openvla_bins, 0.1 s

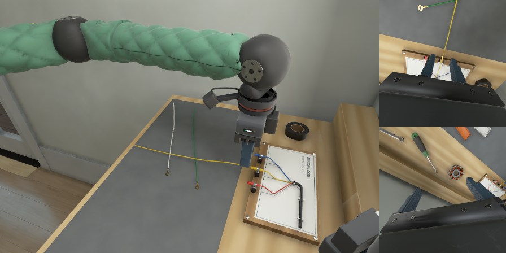R 101 143 105, 2 79 61, -40 -55 73, 110. L 125 60 529, 2 80 61, 36 -57 74, 36. Camera 438, -3 -79 -61

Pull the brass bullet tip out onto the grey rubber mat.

128 128 128 128 128 128 255 129 133 132 129 129 128 83
